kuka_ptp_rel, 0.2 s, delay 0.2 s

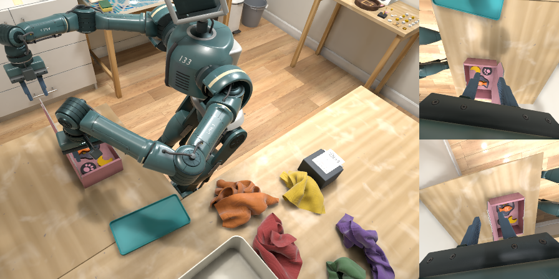R joints 93 25 -76 62 -86 100 -58, 579 -150 235, -2 16 -99, -99 -11 0, 39. L joints 91 39 -72 88 -84 101 -42, 508 179 239, 1 -16 -99, 100 -3 1, 39. Torso joints 346. Base. Camera 529 787 985, -39 -51 -76, -86 51 10

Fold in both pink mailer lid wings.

R: PTP_REL {A1 -0.04, A2 -0.15, A3 -0.04, A4 -0.38, A5 -0.03, A6 -0.02, A7 -0.23}
L: PTP_REL {A1 -0.01, A2 -0.38, A3 -0.08, A4 -0.68, A5 -0.12, A6 -0.02, A7 -0.31}
